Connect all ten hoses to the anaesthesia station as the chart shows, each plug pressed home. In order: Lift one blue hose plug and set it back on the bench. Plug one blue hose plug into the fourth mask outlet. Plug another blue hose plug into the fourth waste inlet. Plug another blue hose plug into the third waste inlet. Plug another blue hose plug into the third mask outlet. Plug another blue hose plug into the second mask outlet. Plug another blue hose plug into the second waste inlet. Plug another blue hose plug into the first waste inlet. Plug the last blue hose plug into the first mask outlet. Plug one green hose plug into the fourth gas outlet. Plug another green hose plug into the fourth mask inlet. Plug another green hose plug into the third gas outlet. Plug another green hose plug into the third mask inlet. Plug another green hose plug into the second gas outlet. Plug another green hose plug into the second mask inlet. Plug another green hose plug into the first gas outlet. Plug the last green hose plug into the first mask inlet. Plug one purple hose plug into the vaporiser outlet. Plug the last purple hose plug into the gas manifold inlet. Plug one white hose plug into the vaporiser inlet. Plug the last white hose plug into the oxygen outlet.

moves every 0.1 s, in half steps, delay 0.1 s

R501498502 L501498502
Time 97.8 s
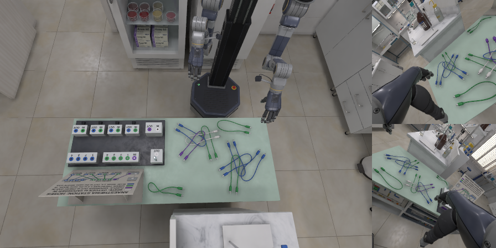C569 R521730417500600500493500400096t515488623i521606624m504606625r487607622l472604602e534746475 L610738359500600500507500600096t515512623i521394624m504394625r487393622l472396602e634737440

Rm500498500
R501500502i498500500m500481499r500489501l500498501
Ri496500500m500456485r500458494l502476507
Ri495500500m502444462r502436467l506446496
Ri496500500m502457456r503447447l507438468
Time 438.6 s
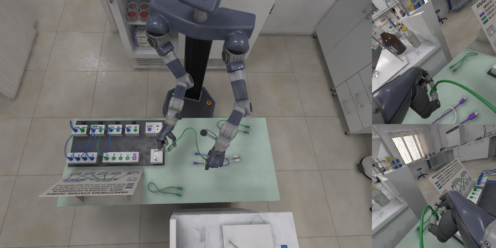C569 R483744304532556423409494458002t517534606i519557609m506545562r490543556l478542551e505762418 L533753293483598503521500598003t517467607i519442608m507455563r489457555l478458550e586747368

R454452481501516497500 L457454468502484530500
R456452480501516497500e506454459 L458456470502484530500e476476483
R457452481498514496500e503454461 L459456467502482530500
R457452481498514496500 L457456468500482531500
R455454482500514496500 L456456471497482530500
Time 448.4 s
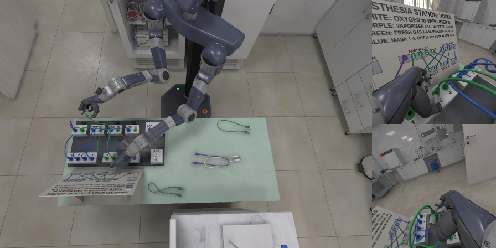C569 R378738345473555421405500532003t519533607i519556609m506545562r490543556l478542551e468752422 L402787303435573522532500595014t518474607i517433608m507456569r490459561l478460556e508759364

Lm500501504r500500502
L510486500r500500502
L525466495r500500502l501500502
L533444494r500500502e523494484
L528420497500502500500
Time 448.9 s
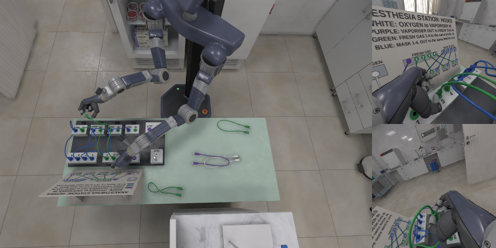C569 R378738345473555421405500532003t519533607i519556609m506545562r490543556l478542551e468752422 L406782302435573521532500595014t518474607i518433608m507457574r490459565l478460558e509759363

R501508503 L537414510501504503500l500501501
R498524503500504500500 L554426527502506504500
R495540504503508499500 L572444537502506504500
R493554503504508498500 L580456542502506504500
R492564502504510498500 L585462546502508504500
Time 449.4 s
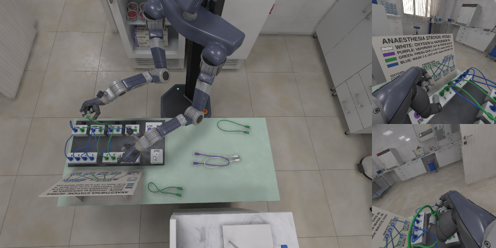C569 R377744345471556422406500535003t519533607i519556609m506545562r490543556l478542551e468754423 L421763307434571524535501594014t518474607i518433608m507457574r490460566l478461560e518762362

R491566503504510498500 L585464546502508504500
R491564503504510498500 L586466544503508502500
R492564504504510498500 L586466544503508502500e543520515
R494564501504510498500 L586464544502508504500
R494564501504508498500t500516493e494506506 L585464546502508504500
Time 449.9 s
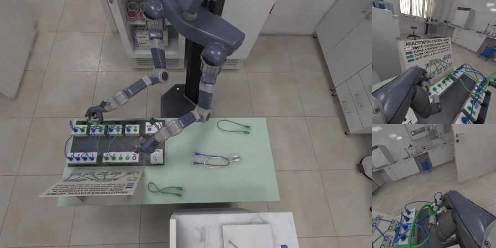C569 R374763345465560428410500544003t519533607i519556609m506545562r490543556l478542551e466759427 L445753318433568529540501592014t518474607i518433608m507457574r490460566l478461560e531770368

R495564504501506498500t501518489i504483488e494508508 L583464544504508505500
R498566503e492512512 L585466543504508505500
R498558503501502498500e490512510 L575470539503508502500
R499542504 L555478530502508501500
R501524503500500500500 L534486518
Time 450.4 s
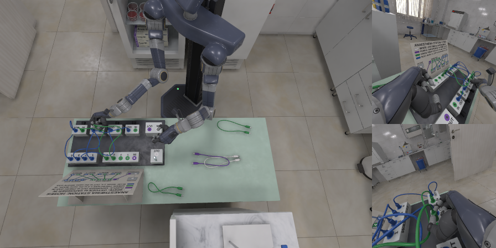C569 R373780346463561430412501548002t519534606i518557609m506545562r490543556l478542551e464762430 L467744329432565534545501589014t517474607i518433608m507457574r490460566l478461560e540774373

hold
R499500502
hold
hold
hold
R501502503499500509500
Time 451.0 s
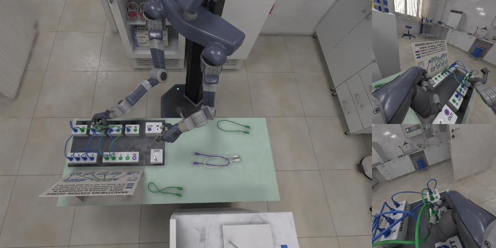C569 R373783345463561430412501548002t519534606i518557609m506545562r490543556l478542551e464763430 L470743330432565536547500588014t517474607i518433608m507457574r490460566l478461560e541774374

R499508502497500515500
R498510503498500511500
R498506503
R501506503
R501508503
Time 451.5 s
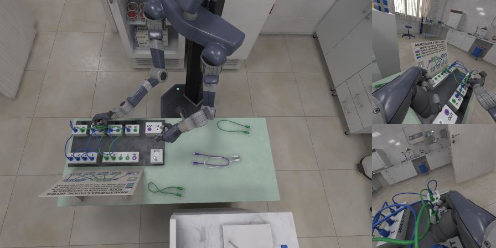C569 R373784345458557430412495548002t519534606i518557609m506545562r490543556l478542551e463765433 L470743330433565536547500588014t517474607i518433608m507457574r490460566l478461560e541774373

R501510503
R501510503
hold
hold
hold
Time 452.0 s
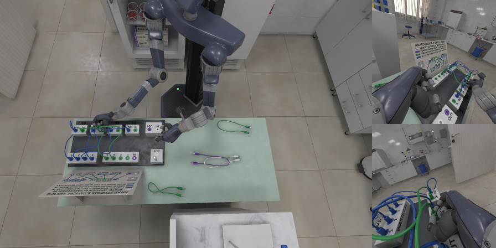C569 R373787345458557429412495548002t519534606i518557609m506545562r490543556l478542551e462765433 L470743330432565536547500588014t517474607i518433608m507457574r490460566l478461560e541774373

hold
R501500503511502495500t501516491i504483489
R503502502519502489500t500514493i503485491
R503504502523502487500t500512494i503487492
R504506505522502489500t499511495i502488493
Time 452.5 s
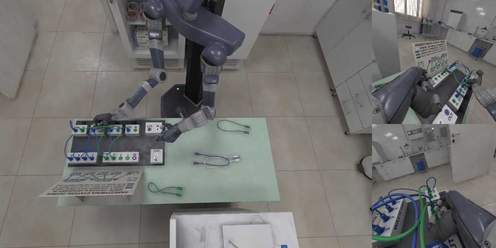C569 R373787346461566436412495548002t519534606i519557609m506545562r490543556l478542551e462763431 L470743330433565536547500588014t517474607i518433608m507457574r490460566l478461560e541774373

R502506504514500493500t499510495
R502504504t499510495i502489493
R502504504501500498500i502489494
Rt499509495i502490494
Rt499509496
Rt500512494i503487492m500500501
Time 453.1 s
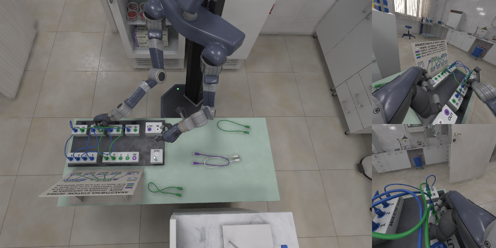C569 R374788346464573442412495548003t519533607i518557609m506545562r490543556l478542551e461759427 L470743330432565536547500588014t517474607i518433608m507457574r490460566l478461560e541774374

R502500501t500517490i504482488
R502502501t500519489i504481487
R503510502
R503518502
R503524502
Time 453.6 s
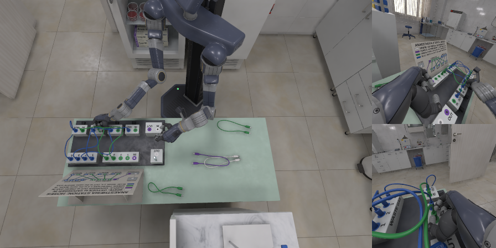C569 R374788346464573442412494548003t519534607i519557609m506545563r490543556l478542551e461759427 L470743330432565536547500588014t517474607i518433608m507457574r490460566l478461560e541774373

R503528502
R503528502
hold
R502512504
R502506504
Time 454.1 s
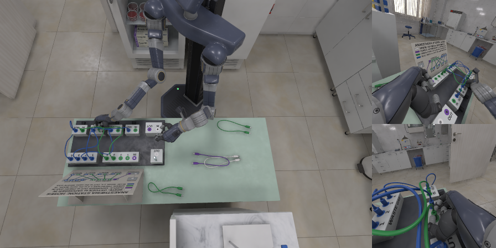C569 R374790346464572441412494548003t520534606i519557609m506545563r490543556l478542551e460760428 L470743331432565536547500588014t517474607i518433608m507457574r490460566l478461560e541774374

R503504502
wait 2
R503502502t500518490i503482488
R503500502t499511495i502490492m500499503r500498502l500499501 L501498503
Rt498500500i499502498m500498507r500496505l501498505
R504498505t498494501i499509499m500500508r500498508
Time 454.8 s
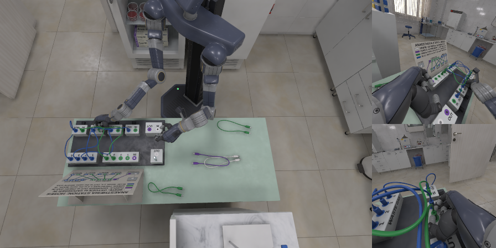C569 R374790346464573442412495548002t520534606i520557609m506545565r490542557l478542552e461760427 L470743330433565536547500588014t517474607i518433608m507457574r490460566l478461560e541774373

R507488512t497493501i497510500m500500506r500499507l500499504
R509478518t498492501i498509500m500500505e519502503
R510482514t498494500i499503500r500500502l500500502
Rt499497499r500500502
Rt500500499
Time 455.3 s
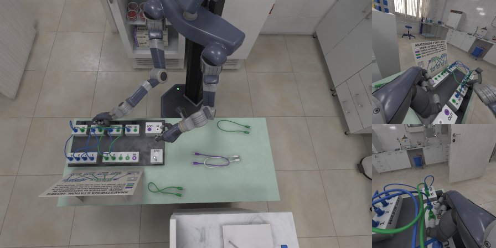C569 R376787348464573442412495547016t517525607i517568608m506544574r490540565l478540557e464760428 L470743330432565536547500588014t517474607i518433608m507457574r490460566l478461560e541774374

Rr500500501l500500501
Rt500502500
hold
Rl501499501
R502492508t500498500i500502500 L501502498498500499500t500499499i500501499
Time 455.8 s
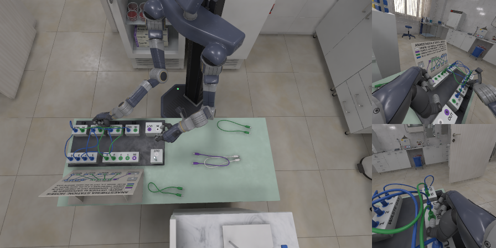C569 R376787348464573442412495548014t517527606i517567608m506544574r490540566l478540558e464760428 L470743330432565536547500588014t518474607i518433608m507457574r490460566l478461560e541774374

R508476520 L510512482496498492500t500496499i500503499m500500499r500500499l501499499
R515458532500496500500 L517524464492494483500t500499500i500501500m500500501r500501500l501500500
R515436542497484501500 L523534448490492476500t500497499i500502499m500500499r500500499l501500499
R509426547496474499500 L525540437487492472500t500501500i500500501m499500500
R503426546496470499500 L527542436486492471500m500500501r500500501l500500501
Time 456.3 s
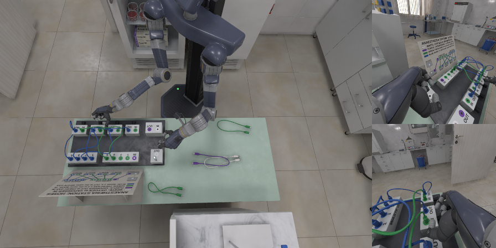C569 R379776355469572438409495540017t517525606i517569608m506544574r490540566l479539559e469763432 L474750320441575529543499590010t518471606i518435607m507457573r490460565l479461559e542772371

R500432543496468499500 L528544434486490471500t500501501r500500501l500500501
R502440547497466501500 L528544434487490469500
R500446553497466501500 L528544434487490469500e510484478
R500454560497468498500 L527542436487490469500e510482478
R502460564497466498500 L528542437488490468500
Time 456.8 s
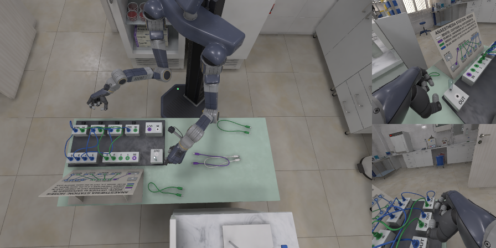C569 R380759368490570429401496511017t517525606i517569608m506544574r490540566l479539559e469767436 L482763300463592514535499594011t518472607i518435608m507457575r490460566l479461560e544768366

R503466567497466498500 L528542434488490468500
R502472572497466498500 L526544433489492471500
R503474574495466497500 L527544436490492469500
R503476577495466497500 L527544436490490469500
R503476577497466498500 L525544435490490469500
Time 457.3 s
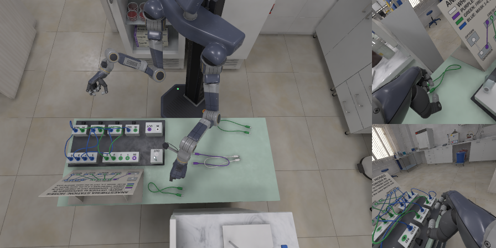C569 R382750387514567427402498479017t517525606i517569608m506544574r490540566l479539559e460769438 L491776281492600503527499596011t518472607i518435608m507457575r490460566l479461560e544763360

R502476576498466496500e436476481 L525550437491492470500
R502474576496466495500 L521562444492492473500
R502476572498468496500 L516566455493492478500
R500482558499476497500e435484507 L507556478
R499488538499484497500e448510535 L502540497497500498500
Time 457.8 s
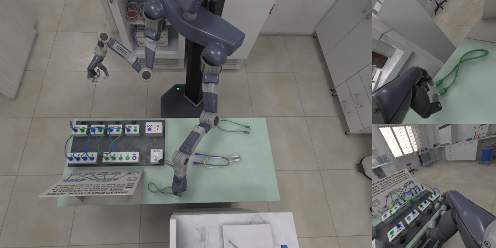C569 R384744407536565433413499451017t517525606i517569608m506544574r490540566l479539559e442764435 L498792265517599497520499598011t518472607i518435608m507457575r490460566l479461560e540758354

R501496520499492497500e470516533 L499520504
Re491506513
hold
hold
hold
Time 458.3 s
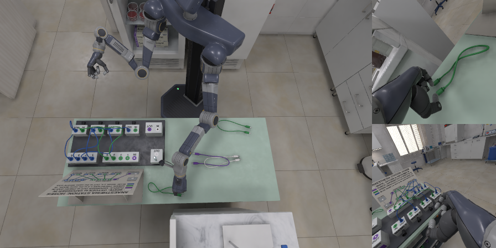C569 R385743410541565435415500447017t517525606i517569608m506544574r490540566l479539559e435765440 L498796265517598496520500598011t518472607i518435608m507457575r490460566l479461560e540759356

R501498503
hold
L499498502
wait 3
L506516502500498500500
L512534501500496500500
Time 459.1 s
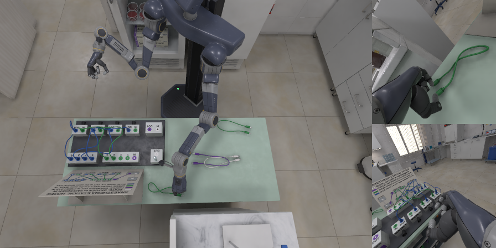C569 R385743410540564435415500447017t517525606i517569608m506544574r490540566l479539559e435765440 L498796265517599496520500598011t518472607i518435608m507457575r490460566l479461560e540759355

L512538501500496500500
L506532502
L502528501
L501520503e501498498
L501514503
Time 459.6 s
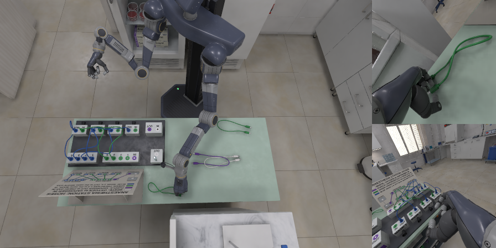C569 R385743410540564435415500447017t517525606i517569608m506544574r490540566l479539559e435765440 L499806264517599497518500598011t518472607i518435608m507457575r490460566l479461560e539761357

L502508501
L499504502
L501500503
hold
hold
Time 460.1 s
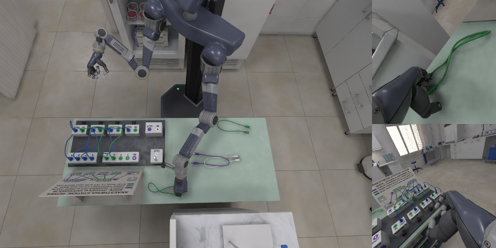C569 R385743410540564435415500447017t517525606i517569608m506544574r490540566l479539559e435765440 L499808264517599497518500598011t518472607i518435608m507457575r490460566l479461560e540761357

hold
hold
hold
L502500501
Li500499500
Li500499500
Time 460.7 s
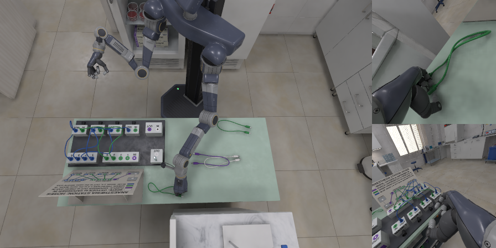C569 R385743410540564435415500447017t517525606i517569608m506544574r490540566l479539559e435765440 L500808264517599497518500598011t518472607i518435608m507457575r490460566l479461560e540761357

hold
Li499499500
Lt500499500i499500500
L500498500t500495500i500504501
L499498497
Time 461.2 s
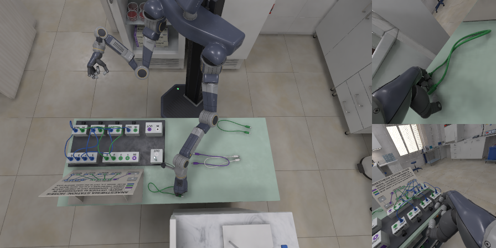C569 R385743410540564435415500447017t517525606i517569608m506544574r490540566l479539559e435765440 L500808264517599497518500598011t518472607i517435607m507457575r490460566l479461560e540761357

L499498494i501505501
L499498494t500498500i501505500
L501498496i501505500
Lt500500498i500503498m500499499
L499500502t501493495i501508495m500500497r500500497l500499498
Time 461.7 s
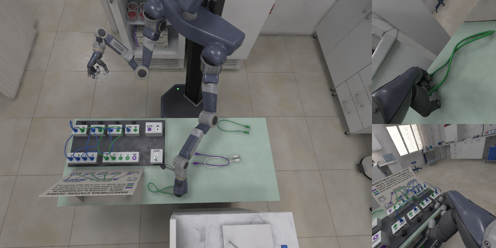C569 R385743410540564435415500447017t517525606i517569608m506544574r490540566l479539559e435765440 L499808263517599497518500598003t517467607i519441608m507457575r490460566l479461560e539760356

Lt502486492i503512492l501500497
L499492502t502485492i503513492m500500497r500500497
L501486503t502485493i501515492m500500497r500500497l501499497
L502478501m500500497r500500497l501500497
L502470501m500500497
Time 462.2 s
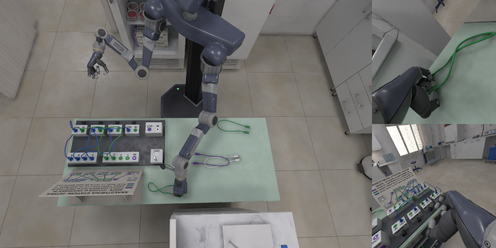C569 R385743410540564435415500447017t517525606i517569608m506544574r490540566l479539559e435765440 L499807263517599497518500598000t517465604i520443607m507457571r490460563l479461557e539759356

L501474503i502515491m500500497r500500497l500500498
L501486503
Lm500500497r500499497l500500498
hold
Lm500500497r500499498l500499498
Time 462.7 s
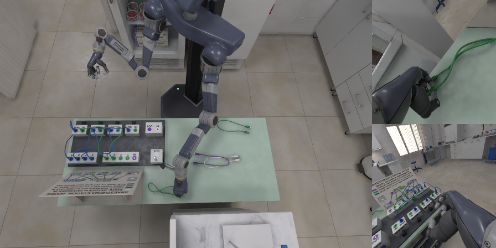C569 R385743410540564435415500447017t517525606i517569608m506544574r490540566l479539559e435765440 L499803263517598497518500598000t517465605i519443608m507457567r490460559l479460553e539759355

L510498507
L524500514500504500500
L541502521500508500500m500499499r499499499l500499499
L556504528500512500500
L561504531500512500500
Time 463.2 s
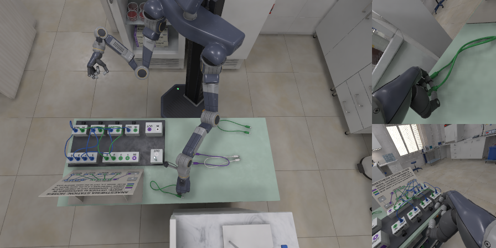C569 R385743410541564435415500447017t517525606i517569608m506544574r490540566l479539559e435765440 L504803265517598496521500598000t517465605i518443608m507456563r490459557l478459551e543762359

L561504531500512500500r500498499
L553502526500512500500
L538502519500508500500
L521500512500504500500e516502508
Le510498500
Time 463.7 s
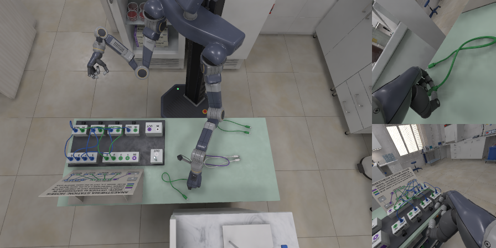C569 R385743410540564435415500447017t517525606i517569608m506544574r490540566l479539559e435765440 L519805272516598494531500595001t517465605i518443608m507456563r490457556l478459551e552769368

hold
hold
hold
L501500503
L501508503t503489495i503512492m500499499
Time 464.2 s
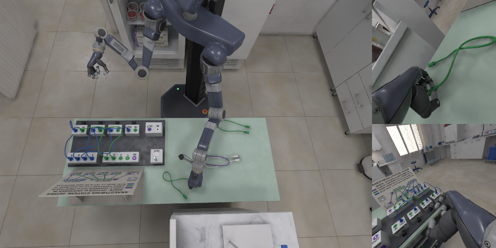C569 R385743410540564435415500447017t517525606i517569608m506544574r490540566l479539559e435765440 L520805272516598494532500595001t517465605i518443608m507456563r490457556l478459551e554769369

L501518503t502492497i502510494
L502518501t502494498i502508495
L502510501499500497500t501495498i501507496
L499504502497500491500t501496498i501506497
L498500503494500484500i501505497
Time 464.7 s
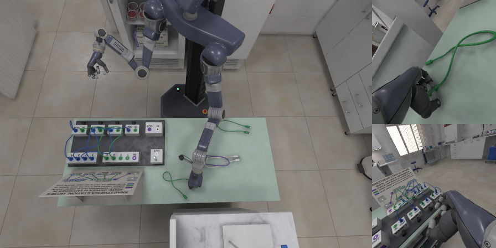C569 R385743410540564435415500447017t517525606i517569608m506544574r490540566l479539559e435765440 L520808272517598494532500595002t519466606i519443607m507455562r490457556l478459551e553769369

L498500503492500476500t500497499i501505498
L498500503491500467500i501505498
L498500503489500466500i501504498
L499502502489500466500t500497499m500500501
L501502503490500464500
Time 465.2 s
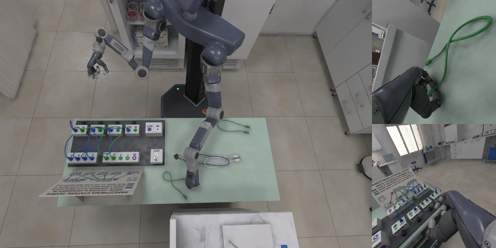C569 R385743410540564435415500447017t517525606i517569608m506544574r490540566l479539559e435765440 L521808272540591486532500595003t518467606i519442608m507455562r490457556l478459551e551770369

L501502503489500466500r500500501l500500501
L501502503492500473500
L502502504493500481500m500501501
L502502501497500491500t501498499
Ll501500500
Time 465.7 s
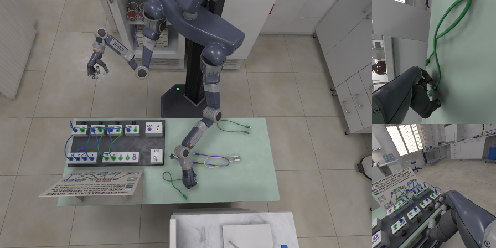C569 R384743410540564435415500447017t517525606i517569608m506544574r490540566l479539559e435765440 L521807272562575479532500595003t518467606i519442607m507455563r490457557l478459551e548770368

L503502502r500501500
hold
hold
hold
Lt501493497i501508496m500500501r500500501l500500501
Lt501487494i502513493
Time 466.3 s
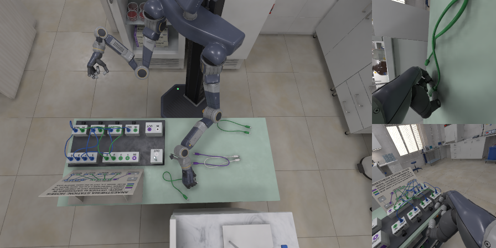C569 R385743410540564435415500447017t517525606i517569608m506544574r490540566l479539559e435765440 L521807272563575478532500595003t518467606i519442607m507456564r490458557l478459551e548770368

Lt502484492i503515491
L503494502t502484492i503515491m500500499r500500499l500500499
L503486502t502484492i502516490r500499498
L502476501t502488495i503512493m500499498
L502470501t501493497i502508496m500499498l500499499
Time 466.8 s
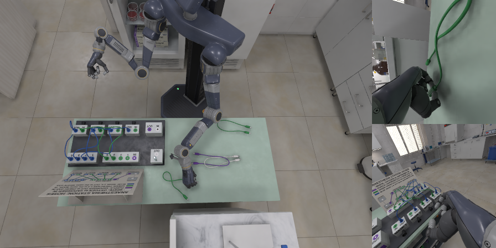C569 R385743410540564435415500447017t517525606i517569608m506544574r490540566l479539559e435765440 L521806272563575479532500595001t518465606i519443607m507456564r490457556l478459551e548769368

L501478503
hold
Li501508496
hold
L500492500
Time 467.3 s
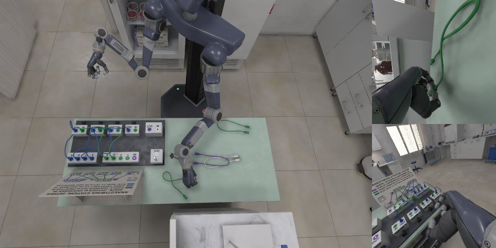C569 R385743410540564435415500447017t517525606i517569608m506544574r490540566l479539559e435765440 L522802272563575479532500595002t518466606i519443608m507455562r490457556l478458551e548769367

L500470500
L499444502500502500500e508486484
L500420500501506503500e515480478
L498404496503512507500
L497396493503518509500t501492496i502509495m500500501
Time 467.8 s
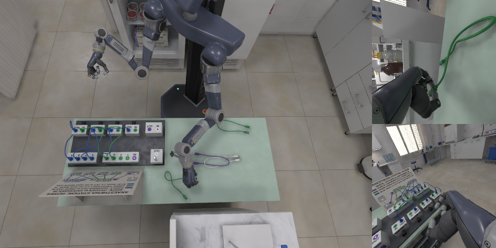C569 R385743410541564435415500447017t517525606i517569608m506544574r490540566l479539559e435765440 L521788271561576477535500594002t518466606i519443608m507455562r490457556l478458551e550767365

L497394493505520511500
L497394493505520511500i501509495
L496394492505522511500t501491496i500510494
L496396492508522510500t501490496i501511494e512444457
L496396492508522510500e510436456
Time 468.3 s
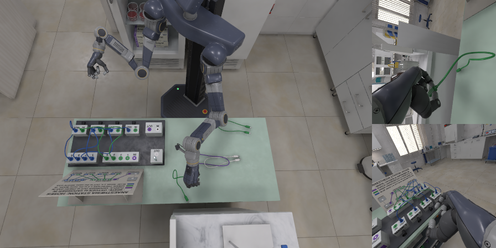C569 R385743410540564435415500447017t517525606i517569608m506544574r490540566l479539559e435765440 L519760268548582469554500584002t519466606i518443608m507455563r490457556l478458551e553757356

L496394492508520510500t501489495
L496394492508520510500t502488494i500512492
L496396492508522510500t503486493i499514491
L496396492508522510500t503485493
L496394492506520509500t502484492
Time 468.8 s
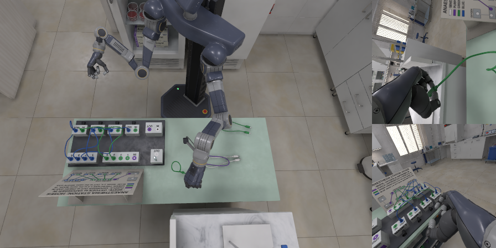C569 R385743410540564435415500447017t517525606i517569608m506544574r490540566l479539559e435765440 L517731265534589468570500572002t518466606i518443607m507455563r490457556l478458551e554739345

L496394492507520507500t502483491i503516490
L494396494509522508500
R502500501 L496398495509522508500i504516489
R520502492498498499500 L496412495507518507500
R541506482498494499500 L497432498505514503500
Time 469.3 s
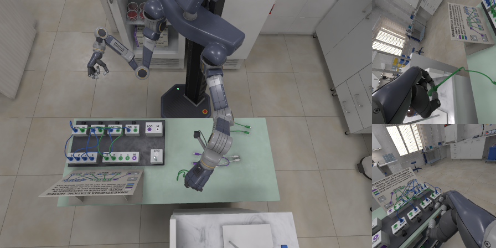C569 R385743410541564435415500447017t517525606i517569608m506544574r490540566l479539559e436765440 L515703263520593470583500556002t518466606i519443608m507455563r490457556l478458551e549713338

R561510471500492500500 L499464509502512501500
R573512463500492500500 L498488521499510502500
R579510459500490500500 L500498529500512500500t502485492i503514491
R579510459498490499500 L497500537500516500500t501490495i502511494m500500499e513512499
R577512461498490499500 L492500540500518500500t501493497i501508496
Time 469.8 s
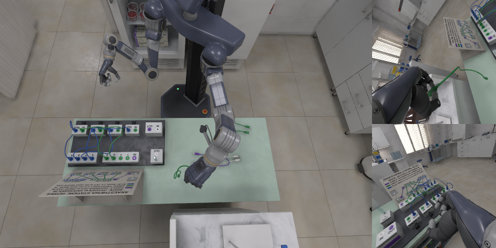C569 R404746399546564439420500440017t517525606i517569608m506544574r490540566l479539559e449771443 L515697267515594469589500545002t518466606i519443608m507455563r490457556l478458551e548705338

R576514462498490499500 L491498545500520500500t502492496i502508495
R576512462498492499500 L490496554500526500500t502490496i502509495
R576512462500492500500e543516529 L490498561502530501500t501489495i502510494
R577512461500490500500e525506512 L490498568502532501500t501488494i502512493m500500501e511518502
R577512461498490499500e531514533 L490498573500534500500t502486493i503513492e524512504
